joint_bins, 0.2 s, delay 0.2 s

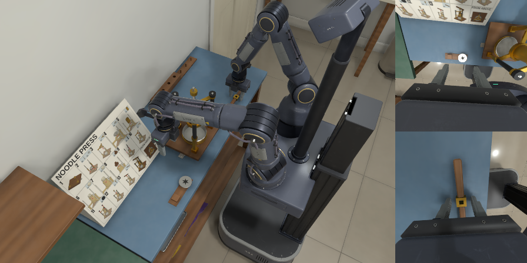R joints -27 38 -40 125 8 22 78, 360 -231 818, 0 0 -100, -100 2 0, 47. L joints -21 6 -29 97 -17 76 -4, 397 323 1070, 0 0 -100, 0 -100 0, 60. Torso joints 499. Base. Camera -28 857 2077, 29 -51 -81, -87 -48 -1

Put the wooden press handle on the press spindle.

128 128 128 128 128 128 128 16 128 128 128 128 128 128 128 139 128 128 128 128
